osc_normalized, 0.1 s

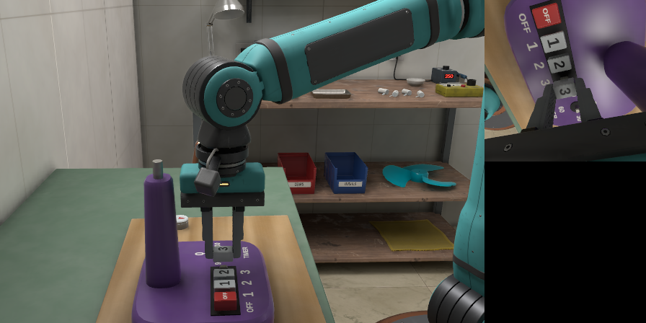R 600 -15 86, 0 0 -100, 93 -37 0, 28. Camera 846 565 425, -41 -86 -32, -90 43 0

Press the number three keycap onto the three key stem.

[-0.005, 0.001, -0.025, 0.000, 0.000, 0.000, 1.00]
